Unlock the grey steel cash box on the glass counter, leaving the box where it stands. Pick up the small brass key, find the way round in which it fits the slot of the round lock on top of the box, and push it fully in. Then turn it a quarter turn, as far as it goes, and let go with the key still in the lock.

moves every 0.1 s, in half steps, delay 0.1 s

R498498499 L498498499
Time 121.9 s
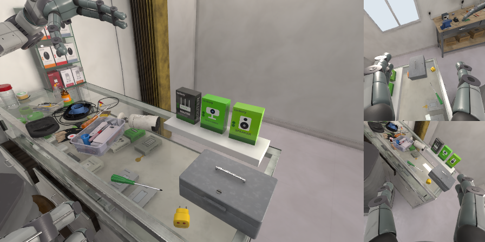C531 R463541266509551585590458515126t500425646i512574647m488574647e408584186 L453513364574545450435529430126t500575645i512426647m488426647e349524454

hold
hold
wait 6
L496498500t500499500i500501500m500501500
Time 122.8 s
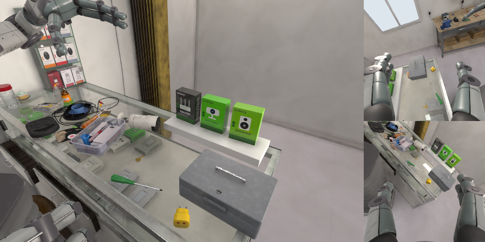C531 R463542266509551585590459515126t500425646i512574647m488574647e408584185 L454513364574545450435529430126t500575645i512426647m488426647e349523454

L497502501496496503500t500494500i500506500m500506500
L498508504491492509500t500488500i500512500m500512500
L497520505484486519500t500489500i500511500m500511500
L498532508477478526500t500491500i500511500m500511500
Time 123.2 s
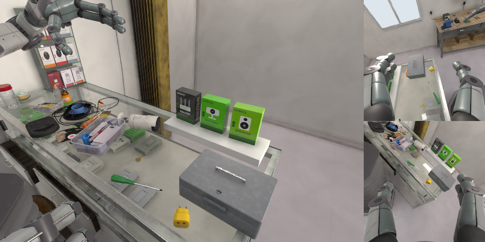C531 R463542266509551585590459515126t500425646i512574647m488574647e408584185 L454515364574546451437523426113t500566646i512435647m488435647e350524454

L499540511472470533500t500493500i500511500m500511500
L500546513467466537500t500495500i500511500m500511500
L500550513464462538500t500494500i500511500m500511500
L500548513466460534500t500493500i500511497m500511497
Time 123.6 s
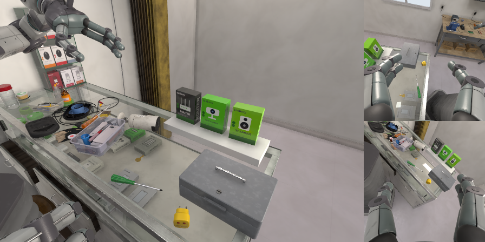C531 R463542266509551585590459515126t500425646i512574647m488574647e408584185 L454525367572554456455489412091t500557646i512449647m488449647e350527454

L499546515467460533500t500492499i500511492m500511492
L499546515467458533500t500492500i500512487m500512487
L500548513469456533500t500492497i500512487m500512487
L498550512467454533500t500491494i500511492m500511492
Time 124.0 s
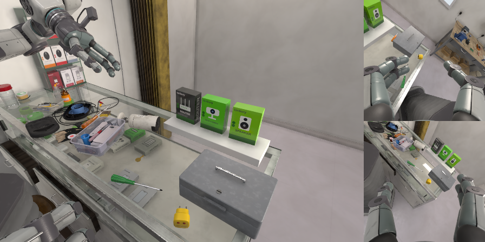C531 R463542267509551585590459515126t500425646i512574647m488574647e408584185 L455536370570562464490458410066t500548646i512465637m488465637e351530454

L498548512468454531500t500491490i500510496m500510496
L500550513467452528500t500489487i500506499m500506499
L501548516470450527500t500489490i500504500m500504500
L500548513471450525500t500491494i500502500m500502500e499430493
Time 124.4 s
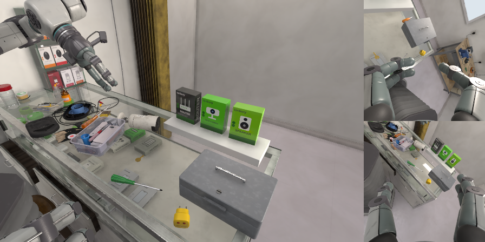C531 R463542266509551585590459515126t500425646i512574647m488574647e408584185 L455548374566570472532440427041t500534633i512475631m488475631e350523454

L498548512472448524500t500494498e505432491
L498548512470448523500t500495500e510438489
L500548513471446521500t500502502i500502499m500502499e517438489
L502550514472446519500t500498500i500501500m500501500e525444486
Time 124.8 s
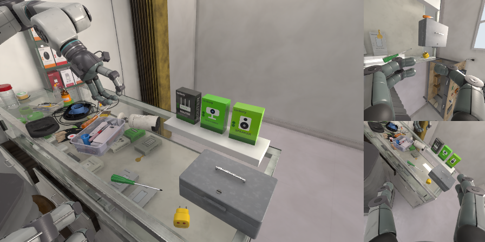C531 R463541266509551585590459515126t500425646i512574647m488574647e408584185 L455558377563575480563436455033t500526629i512477631m488477631e350509452

L502550514473446517500
L500548513473444517500t500497499i500499500m500499500
L500546513474442516500
L500548513476442512500
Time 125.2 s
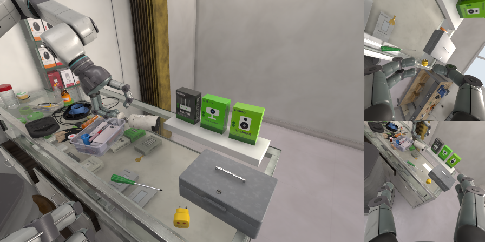C531 R464542266509551585590459515126t500425646i512574647m488574647e408584185 L456569380558581489581442499030t500525630i512477631m488477631e357498449

L500550513477442510500
L500548513477440510500
L502548514477440509500
L502548514478440507500
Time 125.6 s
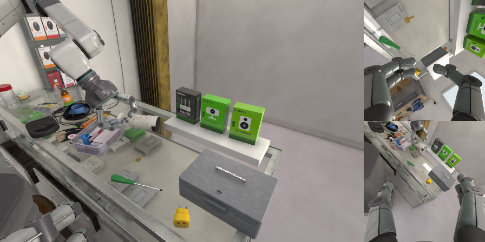C531 R463542266509551585590459515126t500425646i512574647m488574647e408584185 L456582384552585500574455550030t500524629i512477631m488477631e367492446

L500548513479440505500
L499548515479438505500
L500546513479442505500
L502544514478442507500
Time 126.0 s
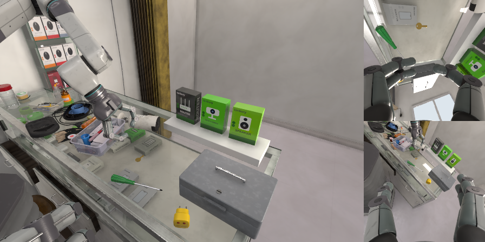C531 R464542266509551585590459515126t500425646i512574647m488574647e408584185 L457592386547588508548466581030t500524629i512477631m488477631e378493444

L502542514476444512500
L502540514472444515500
L502538514474444516500
L501538516476444517500
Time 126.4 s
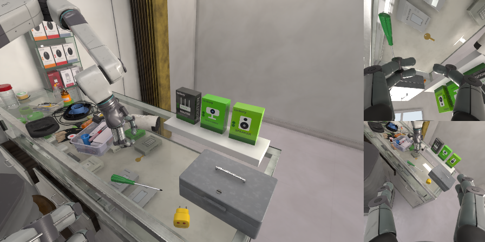C531 R464542266509551585590459515126t500425646i512574647m488574647e408584185 L458604390533594509505488599030t500524629i512477631m488477631e385498444

L502538514478444516500
L502538514480444517500
L502540514483442520500e537504485
L502538513485444519500e548492473
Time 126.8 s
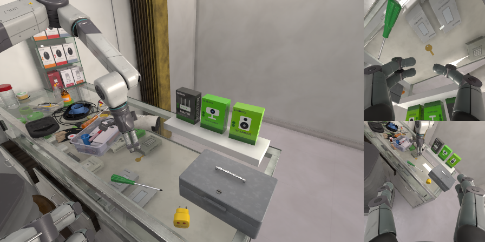C531 R463542266509551585590459515126t500425646i512574647m488574647e408584185 L458613393517598505463502593030t500524629i512477631m488477631e390503444

L505534512489448517500e545494474
L501530512492456516500e530506486
L500520509494468511500
L497510505496480507500
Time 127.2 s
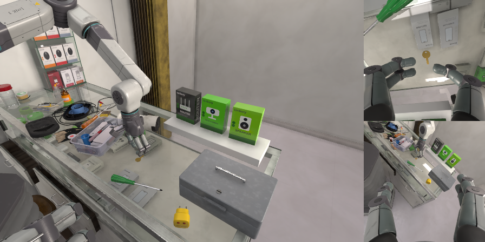C531 R464542266509551585590459515126t500425646i512574647m488574647e408584185 L459621396502600501432501573030t500524629i512477631m488477631e399502439

L498502504
hold
L498498499
hold
hold
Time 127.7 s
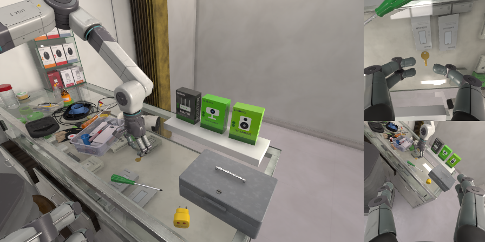C531 R463542266509551585590459515126t500425646i512574647m488574647e408584185 L459622396500600500427500569030t500524629i512477631m488477631e400503439

hold
hold
hold
L496494500
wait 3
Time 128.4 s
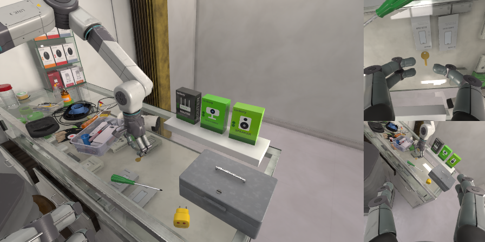C531 R463542266509551585590459515126t500425646i512574647m488574647e408584185 L458621396500600500427500569030t500524629i512477631m488477631e399503439

L496512500
L493526501
L493534501
L496534500
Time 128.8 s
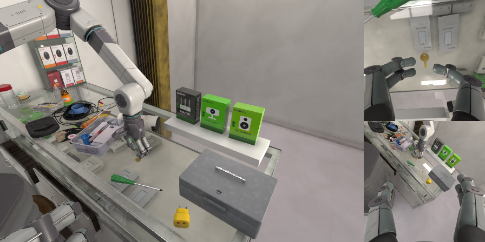C531 R463542266509551585590458515126t500425646i512574647m488574647e408584185 L458624396500600500427500569030t500524629i512477631m488477631e401504439

L496530500
L497522501
L497514501
L497510501
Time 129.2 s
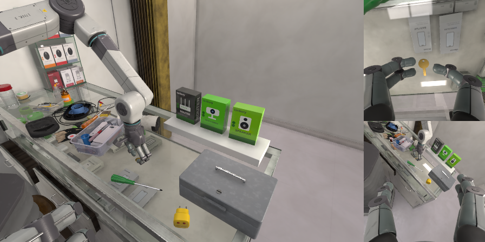C531 R464542266509551585590459515126t500425646i512574647m488574647e408584185 L457631396500600500427500569030t500524629i512477631m488477631e404507438

hold
hold
Lt500498500i500502500m500502500
L498500499t500496500i500505500m500505500
Lt500496500
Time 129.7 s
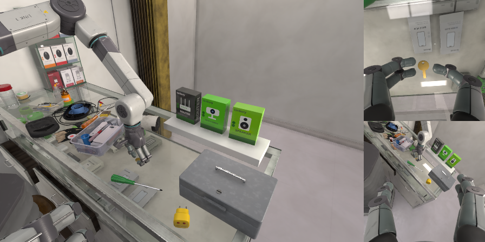C531 R463542266509551585590459515126t500425646i512574647m488574647e408584185 L457633396500600500427500569030t500524629i512477630m488477630e405508437

Lt500497500i500505500m500505500
L497498501t500497500i500504500m500505500
Li500504500
Lt500497500i500504500m500504500
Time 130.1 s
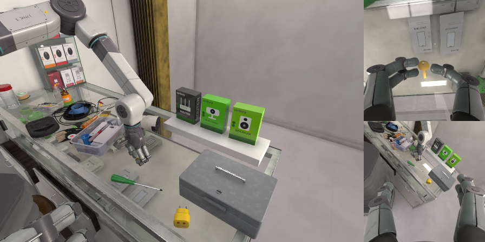C531 R463542266509551585590459515126t500425646i512574647m488574647e408584185 L457633396500600500427500569020t500520629i512482630m488482630e405508437

L498500499t500497500i500504500m500504500
Lt500496500i500504500m500504500
Lt500501500i500499500m500500501
L497500501t500499499i500501499m500501499
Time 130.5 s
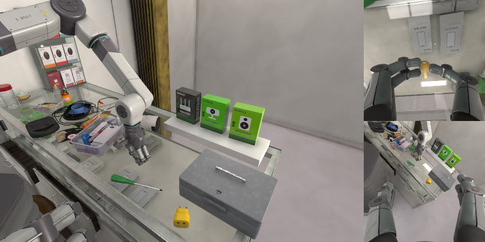C531 R463542266509551585590458515126t500425646i512574647m488574647e408584185 L457633396500600500427500569013t500517629i512487631m488487631e405508437

Lt500497498i500502498m500502498
Lt500495498i500503499m500503498
Lt500496498
Lt500495498i500504499m500504499
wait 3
L497496501t500492496i500507497m500507497
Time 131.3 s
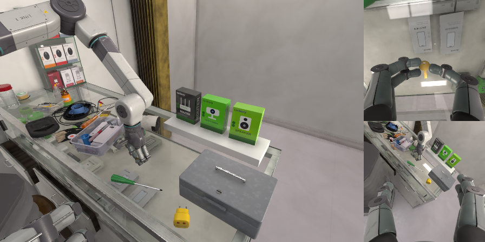C531 R463542266509551585590459515126t500425646i512574647m488574647e408584185 L457633396500600500427500569013t500517629i512487630m488487630e405508437

L497490501500502500500t500488493i500510495m500510495
L501476498500504500500
L502462496503508499500t500486492i500511494m500511494
L505446491506518497500
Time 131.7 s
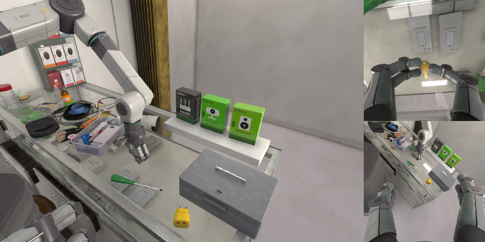C531 R464542266509551585590459515126t500425646i512574647m488574647e408584185 L457631396500600500428500570013t500517629i512487630m488487630e404507438

L511434488510532494500
L515424483513544493500
L520416479517554493500e499458481
L524416476521560495500
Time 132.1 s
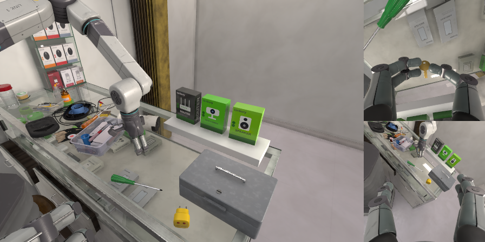C531 R463542266509551585590459515126t500425646i512574647m488574647e408584185 L461615393506600507450497587012t500517630i512487630m488487630e402498436

L527422474524560497500
L531440471526556498500e522476471
L535454467529556497500e530500477
L540468462532556499500e542514475
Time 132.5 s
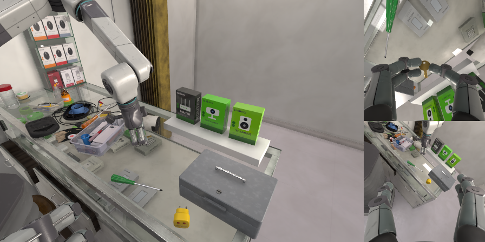C531 R463542266509551585590459515126t500425646i512574647m488574647e408584185 L468600387515597521493480598012t500517630i512487630m488487630e403490430

L544478460534552500500e553514462
L545484460536550501500e558522458
L546484459538550502500e554552474
L539484464535546502500e547576488
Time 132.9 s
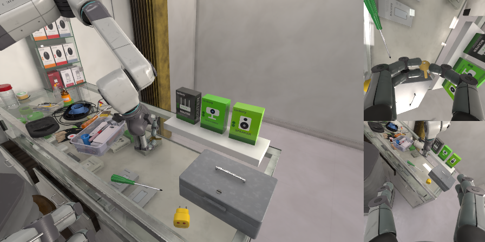C531 R464542266509551585590459515126t500425646i512574647m488574647e408584185 L478596379527589537531455584012t500517630i512487630m488487630e414493423

L521490482521526502500e525554500
Le507516499
hold
hold
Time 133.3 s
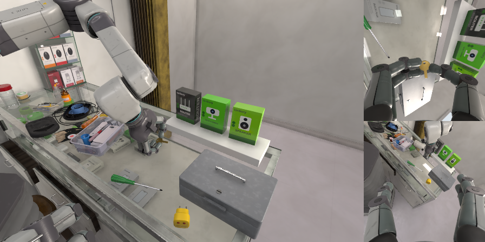C531 R464542266509551585590459515126t500425646i512574647m488574647e407584186 L483594375532584544545446571012t500517630i512487630m488487630e420503422

hold
hold
L497496505
L497494514
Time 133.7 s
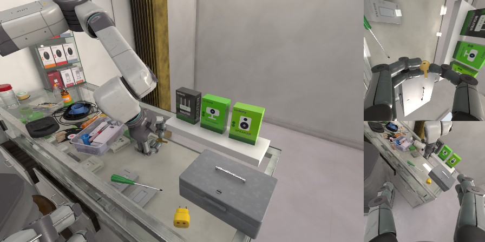C531 R464542266509551585590459515126t500425646i512574647m488574647e408584186 L483594375532584544544446571012t500517630i512487630m488487630e420503422

L498488526501500498500
L497482541
L495478554503498499500
L491472565504496497500t500486491i500510496m500511495e460478529
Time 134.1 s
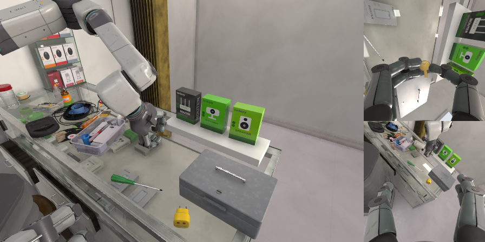C531 R464542266509551585590459515126t500425646i512574647m488574647e408584186 L483592380533584544544445571012t500517630i512487630m488487630e416502425

L488468575504496497500e451476533
L484462587504496497500e441482539
L477460596506494497500e430480543
L468460596506494497500i500511494e424484542
